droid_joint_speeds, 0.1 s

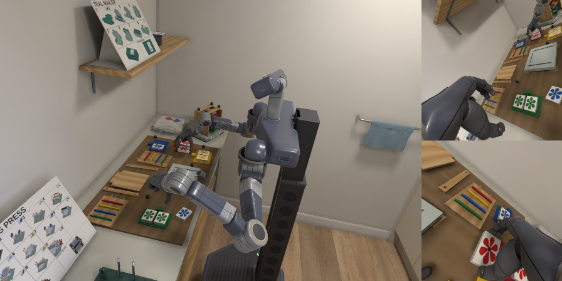R joints 75 58 -82 105 45 -70 26, 498 -307 74, 0 0 -100, 100 0 0, 65, tips 15 5 125, 24 86 125, 6 86 125, -10 43 56, -22 41 51. L joints 92 75 -55 95 114 -87 -40, 402 379 275, 18 -18 -97, -68 69 -25, 58, tips 15 -10 125, 24 -83 126, 6 -83 125, -10 -40 66, -21 -39 60. Torso joints 539. Base. Camera 108 1253 1024, 13 -87 -48, -98 -20 9

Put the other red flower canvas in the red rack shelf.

[0.15, 0.08, 0.09, -0.53, 0.33, 0.36, -0.54, 0.48, 0.000, 0.000, 0.000, 0.000, 0.000, 0.000, 0.000, 0.000, 0.000, 0.000, 0.000, 0.000, 0.000, 0.000, 0.000, 0.00, 0.00, 0.00, 0.00, 0.00, 0.00, 0.00, 0.40, 0.000, 0.000, 0.000, 0.000, 0.000, 0.000, 0.000, 0.000, 0.000, 0.000, 0.000, 0.000, 0.000, 0.000, 0.000, -0.001, 0.000, 0.000, 0.00]
